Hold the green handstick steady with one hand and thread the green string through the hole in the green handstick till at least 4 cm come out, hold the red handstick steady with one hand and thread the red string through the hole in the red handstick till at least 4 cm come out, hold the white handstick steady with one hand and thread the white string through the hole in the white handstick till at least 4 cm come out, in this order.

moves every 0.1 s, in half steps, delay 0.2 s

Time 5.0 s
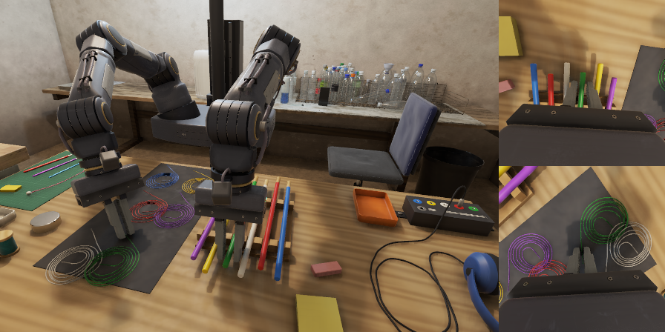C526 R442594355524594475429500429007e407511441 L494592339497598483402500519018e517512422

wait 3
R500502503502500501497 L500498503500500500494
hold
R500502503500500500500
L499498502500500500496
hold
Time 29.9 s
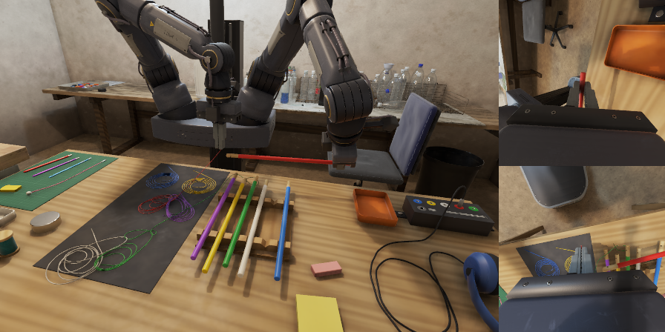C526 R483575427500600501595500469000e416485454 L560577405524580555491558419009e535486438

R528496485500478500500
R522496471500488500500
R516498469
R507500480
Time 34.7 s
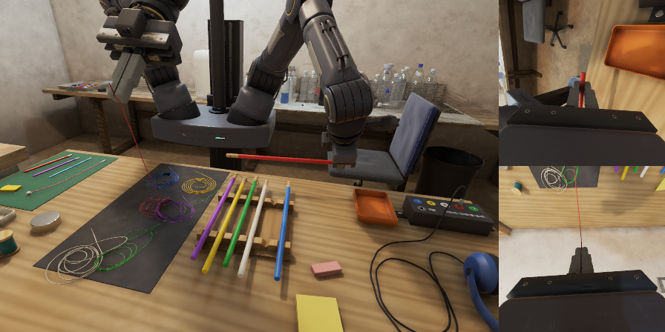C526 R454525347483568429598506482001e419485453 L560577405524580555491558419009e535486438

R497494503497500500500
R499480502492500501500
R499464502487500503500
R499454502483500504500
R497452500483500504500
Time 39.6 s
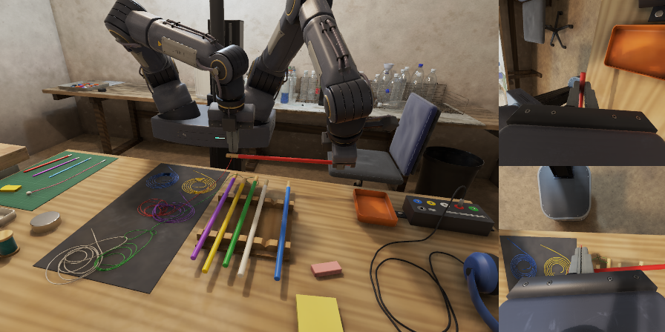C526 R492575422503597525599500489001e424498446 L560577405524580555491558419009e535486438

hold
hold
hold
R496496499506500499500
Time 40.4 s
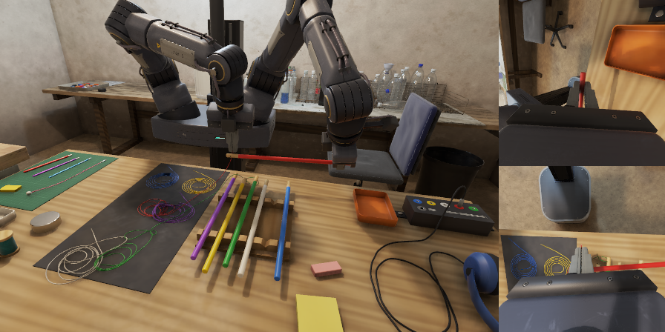C526 R491575421504596529599499489000e424500445 L560577405524580555491558419009e535486438

hold
hold
hold
hold
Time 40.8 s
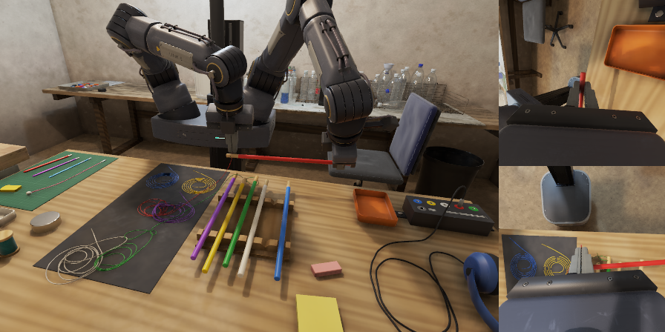C526 R491574420504595531599500489001e425502444 L560577405524580555491558419009e535486438

hold
hold
hold
hold
hold
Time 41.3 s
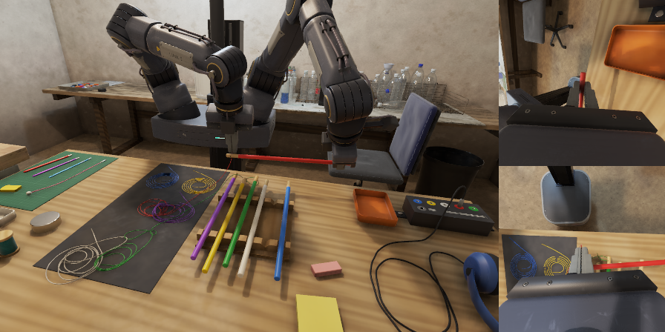C526 R491575420504595531599500489001e425502444 L560577405524580555491558419009e535486438

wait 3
R497498500
R498498499
R498498496
R498498493
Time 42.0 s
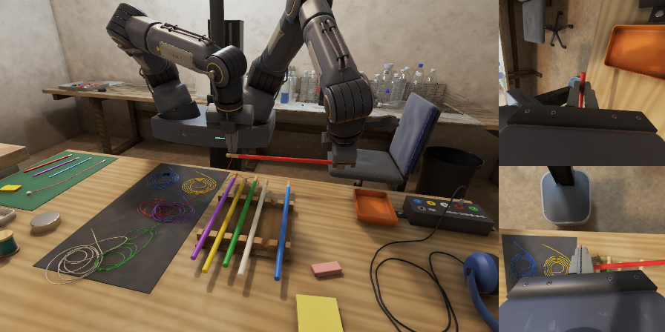C526 R491574420504595531599500489001e425502444 L560577405524580555491558419009e535486438

hold
hold
hold
hold
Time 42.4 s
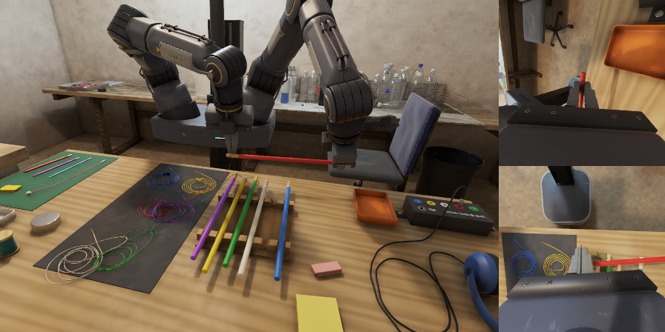C526 R491574418504595531599500489001e426502444 L560577405524580555491558419009e535486438

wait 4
R498498496
R498498490
R496498486
R496498489
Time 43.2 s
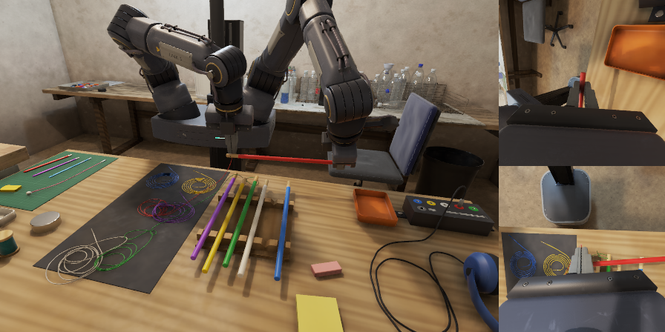C526 R491574418504595531599500489001e426502444 L560577405524580555491558419009e535486438

R497498495
hold
hold
hold
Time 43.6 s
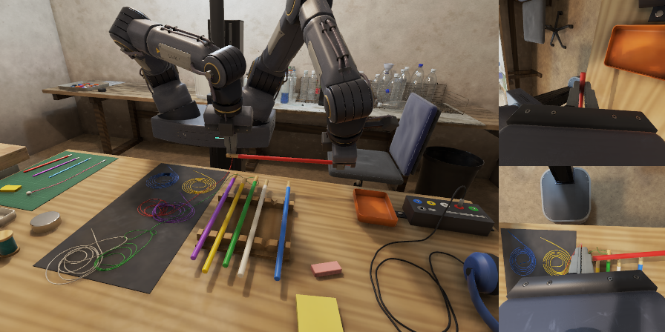C526 R491574415504595531599500489001e427504443 L560577405524580555491558419009e535486438

hold
hold
hold
hold
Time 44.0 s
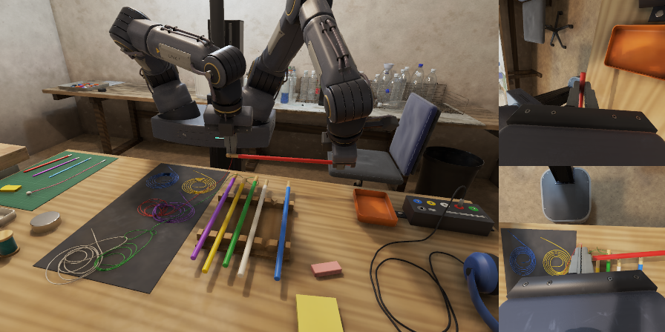C526 R491574415504595531599500489001e427504443 L560577405524580555491558419009e535486438

hold
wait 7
R497498503500500500510
R497498503500500500508
hold
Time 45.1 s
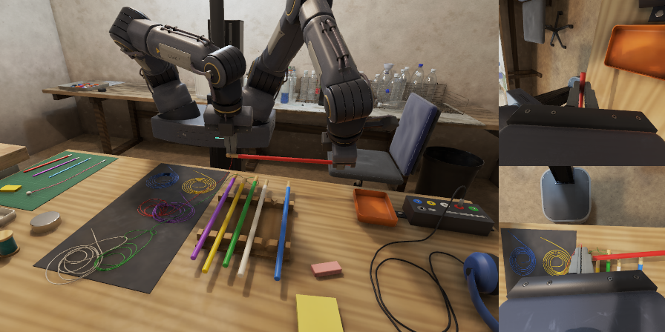C526 R491574415504595531599500489001e427504443 L560577405524580555491558419009e535486438

hold
hold
hold
R500492497494500501500
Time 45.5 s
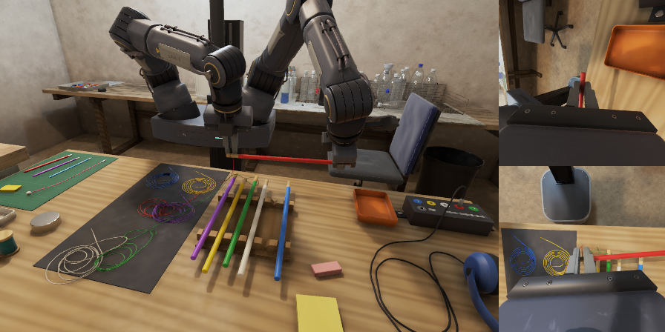C526 R491574415503595532599500489007e427504443 L560577405524580555491558419009e535486438

R497482487486500501500
R495480481476500504500
R495486478468500504500
R497496479463500503500
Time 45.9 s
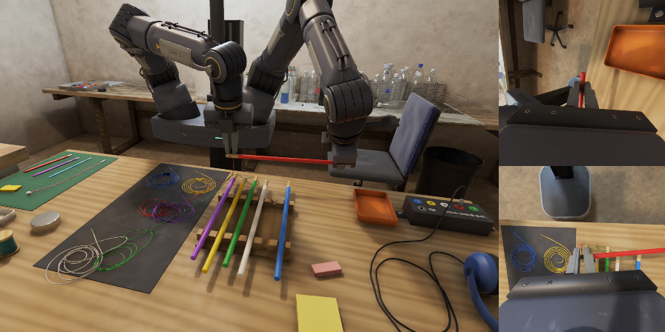C526 R490572413503597525599500489007e427502444 L560577405524580555491558419009e535486438

R495504478463500503500
R495512481471500504500
R498520490483500502500
R498520499e498510493
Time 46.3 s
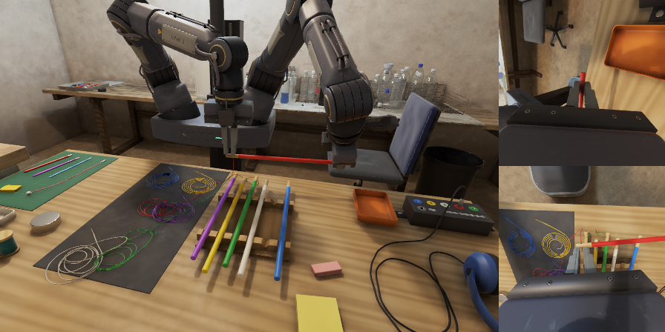C526 R490572408500600501599500489007e425494448 L560577405524580555491558419009e535486438

hold
hold
hold
R497500503500500500497
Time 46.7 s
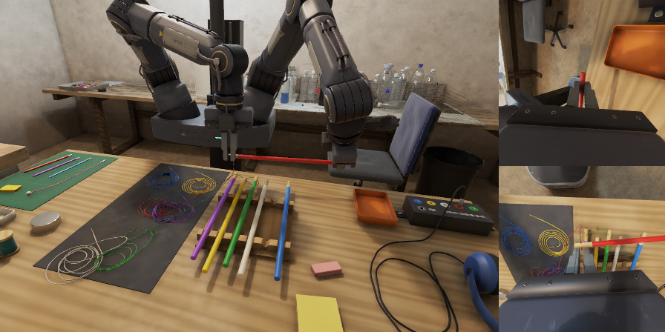C526 R490575407500600496599500489007e425494448 L560577405524580555491558419009e535486438

hold
hold
R499498502
hold
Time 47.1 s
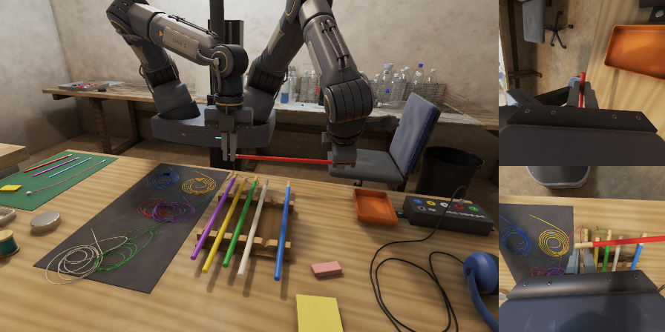C526 R490576407500600496599500489007e425494448 L560577405524580555491558419009e535486438

hold
R498498496
R497498485
R494496469
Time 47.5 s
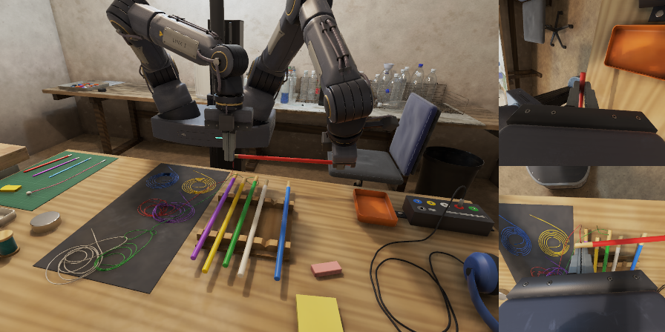C526 R490576407500600496599500489001e425494448 L560577405524580555491558419009e535486438

R492496457
R491496448
R492498447
R493496452
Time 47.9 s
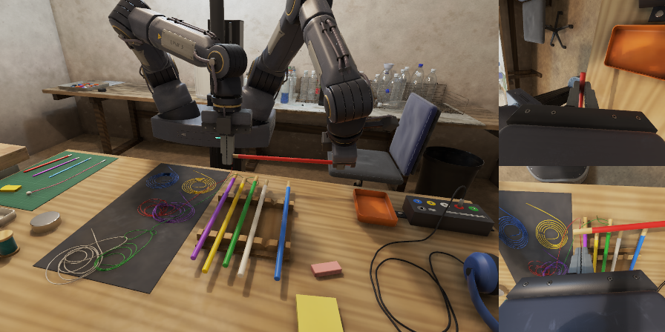C526 R489575400500600497599500489001e427497447 L560577405524580555491558419009e535486438

R494496461
R496496473
hold
hold
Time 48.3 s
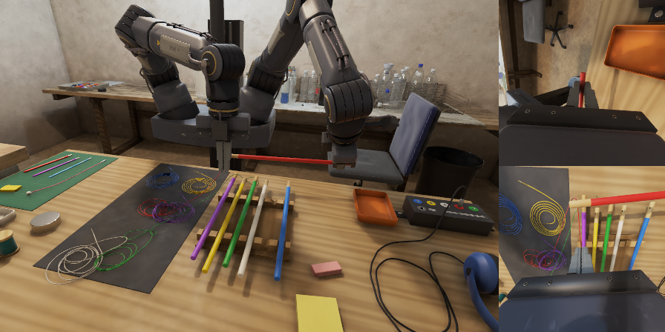C526 R488575390500600497599500489001e430502444 L560577405524580555491558419009e535486438

hold
hold
hold
hold
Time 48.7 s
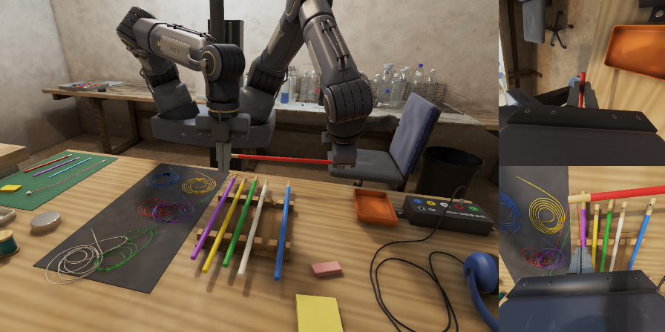C526 R488575389499600496599500489001e431503444 L560577405524580555491558419009e535486438

R499498504501508498500 L501506480497508503500
R499498507503518497500 L505514457495518506500
R498498509504526493500 L503522437495526509500
R500498513505530491500 L501524428494532510500
R502496517506534492500 L496524421491534511500
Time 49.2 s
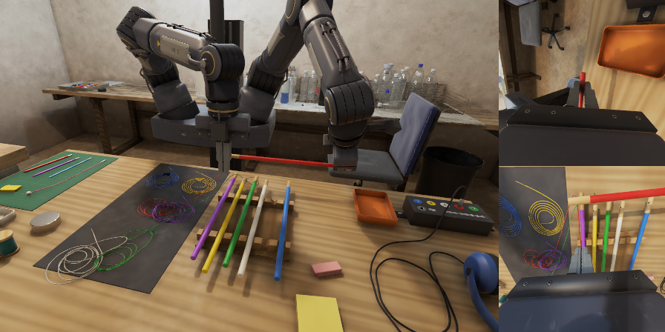C526 R488575390500600497599499483001e431503444 L561578401525582552485557419009e535488436

R503496518506536492500 L491522420490534512500
R503496518506536492500 L484520419490536512500
R505498519506534492500 L479518420490536512500
R506498521506534492500 L472516424490536512500
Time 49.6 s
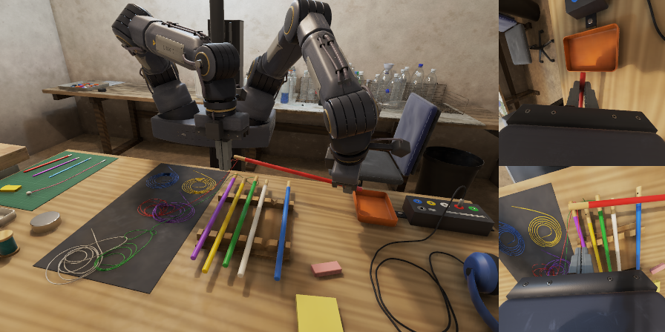C526 R489574392506600500592495460001e428502444 L560583384529586542462550422009e534498430

R509498520506536490500 L468514429490536512500
R510498522505536491500 L463512432490534512500
R512498520506534492500e487500500 L459508434490534512500
R515498520506534492500e489498501 L453506438490534512500
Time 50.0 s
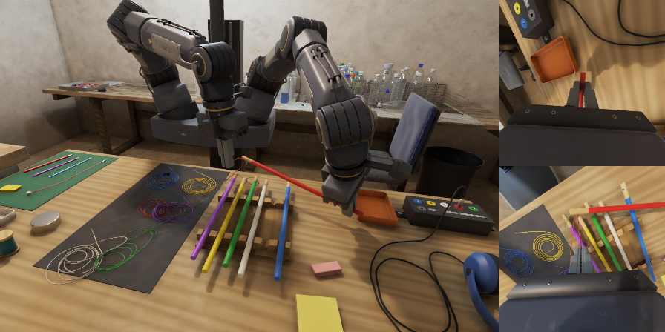C526 R490574396512599503578492438001e425499445 L555587368530591528439541433009e532507425

R515500520508536491500 L449504442490536512500
R518500523505534491500 L449502449490534512500
R520500522505536491500 L445500454490536512500
R522500521505534491500 L442496460490534512500
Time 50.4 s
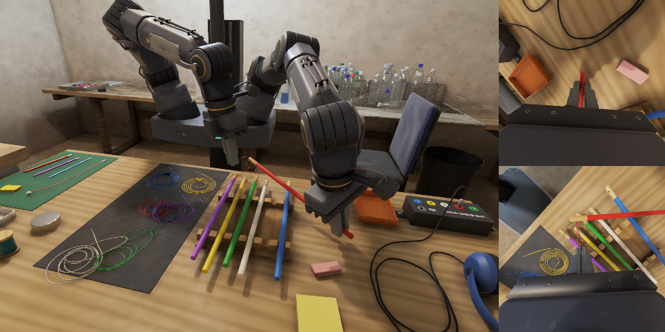C526 R493574399519598503559491420001e423498446 L546589354527595515421531448009e528514422

R522500518506534492500 L440494463490534512500
R524502518508534491500 L437492466490534512500
R526504516506534490500 L437490473490534512500
R527504517505536491500 L434488479491536514500
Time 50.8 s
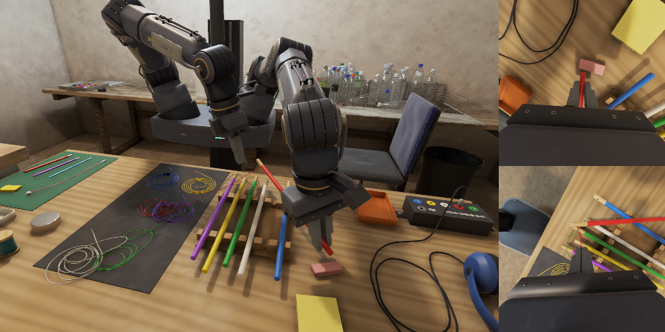C526 R498575403525597502537492407001e423495447 L535589344520598502407520468009e524517421

R528504516506536492500 L436484486491536514500
R531504513506534492500 L437484492490534512500
R529506512505534491500 L439482496490532512500
R529508512505532491500 L442482501491532511500
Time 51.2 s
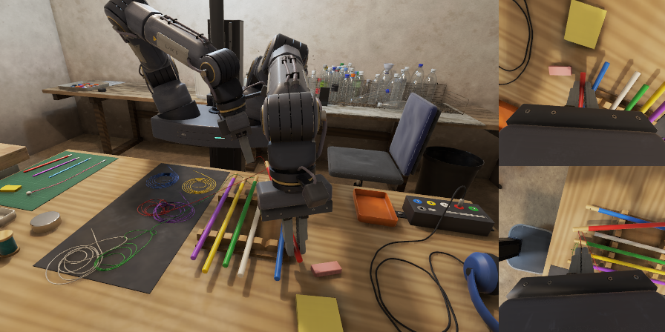C526 R504576406531595499511495401001e425493449 L521587339510599491401510492009e522515421

R532512508504530493500 L449486505492530509500
R527526505504520495500 L472508505495520506500
R523536504503510497500 L492530504498510506500
R512538502 L502536501500504503500
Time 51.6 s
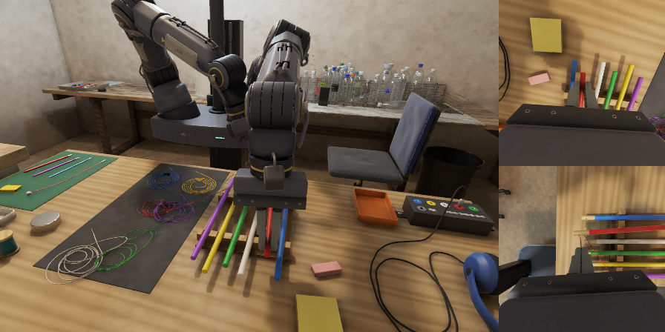C526 R511578408536593494487499401001e429492450 L509584338500599484401502515009e522508424

R504530501 L500528503
R499516502 L499514504
hold
hold
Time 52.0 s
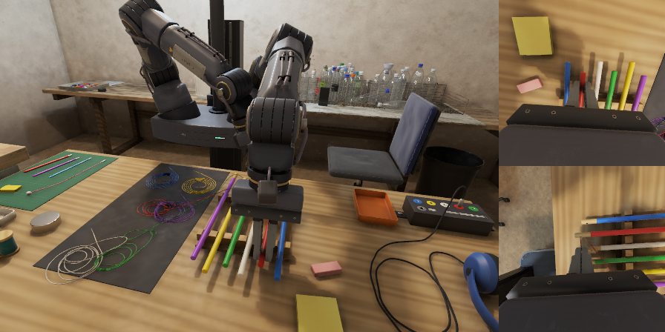C526 R514586408537593494483501402001e433495448 L509591338497599483402500520009e524511423

hold
hold
R491496511499508502500
R483496520500516503500
R478496526500520503500
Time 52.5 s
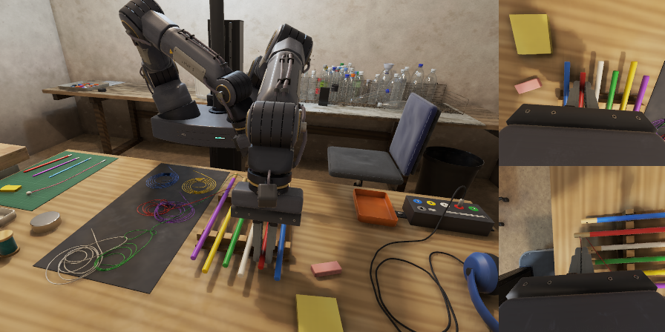C526 R514586408537593494483500401001e433496448 L509592338497599483402500519009e524511423

R475498526502520501500
R477496528502520501500
R477496525500520503500
R480496525500520503500
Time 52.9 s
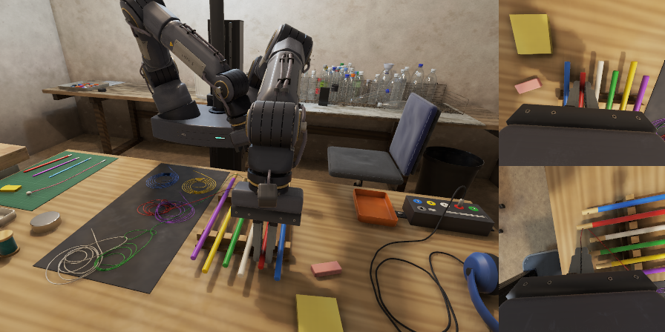C526 R510586412534593490470500405001e433489452 L509591338497599483402500519009e524511423

R481496523500516503508 L499498502500500500509
R487498515502510501500
R495500506500504500500
R499498502
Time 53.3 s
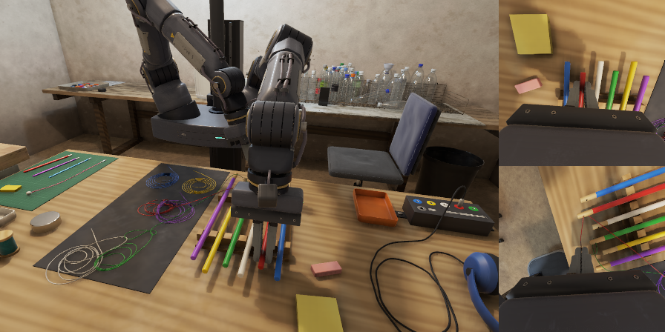C526 R506586417531594485457500410001e434483457 L509591338497599483402500519009e524511423

L499498504
hold
L499494504
R496500499500498500500 L499476502
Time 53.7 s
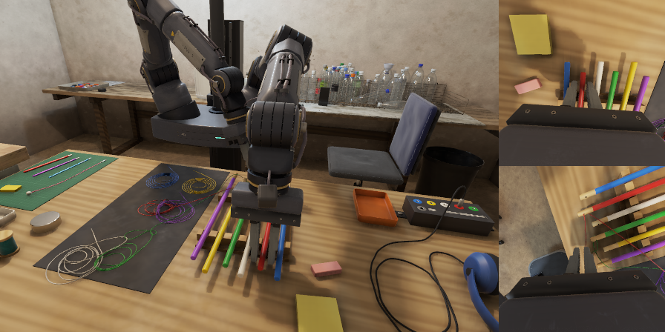C526 R505586417531594485456500410007e434482458 L509592338497599483402500519018e524511423

R492500494 L495456503
R491500489498496499500 L476450504
R491498489498496499500 L456458505
R489500491498496499500 L440478507e473500501
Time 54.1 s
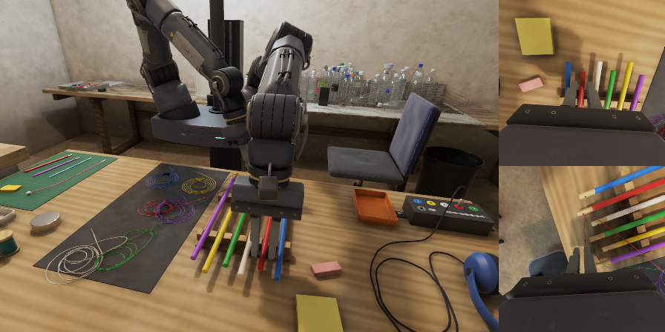C526 R505586417531594485457500410007e433483457 L509587338497599483402500519018e523509423

R491500489498496499500 L434496507
R491500489501496498500 L448522506
R492498491501496498500 L472538503
R492498494498496499500 L490544502
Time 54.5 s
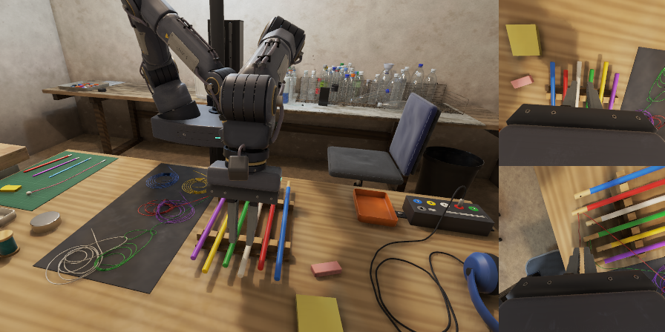C526 R503586414532594485459500409007e431484456 L498583339497599483402500519018e518508424

R494500495 L497536503
R496500499500498500500 L500518503
hold
hold
